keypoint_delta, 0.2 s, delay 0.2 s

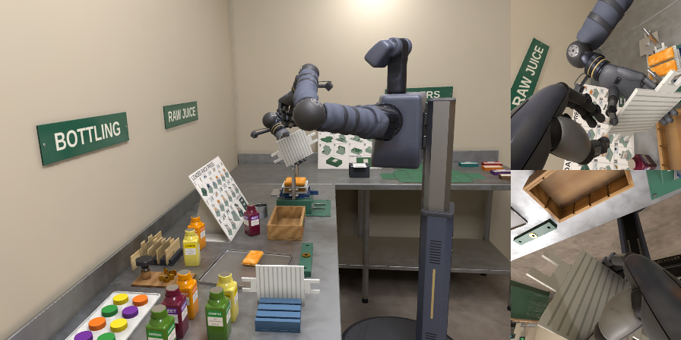R 141 261 1593, 29 0 -96, 35 93 10, 96, tips 16 -16 120, 21 112 120, 4 108 125, -12 111 119, -28 106 101. L 124 157 1561, -24 97 0, 32 8 -94, 20, tips 15 -29 125, 23 -64 125, 7 -64 125, -10 -40 65, -21 -39 59. Base. Camera 1414, -1 21 98, 100 5 0

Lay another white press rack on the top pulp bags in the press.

R521477513566561498531555561t498506501i499492503m500495501r501497501 L415520449535502501522506484t500501499i500500500m500500500r500500501l500500499 B500500500
